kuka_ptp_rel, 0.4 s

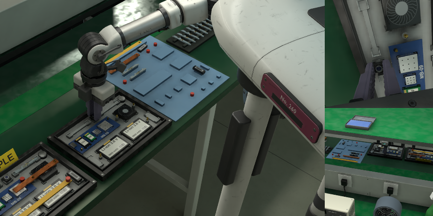R joints 18 95 -101 112 -90 78 -21, 607 276 30, 0 0 -100, -91 -41 0, 15. Torso joints 579. Base. Camera -419 656 1040, 64 -38 -67, -44 -89 7

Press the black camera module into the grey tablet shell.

PTP_REL {A1 -0.40, A2 -0.96, A3 -1.35, A4 -0.59, A5 -1.20, A6 -0.87, A7 -0.01}
GRIP(0.0)
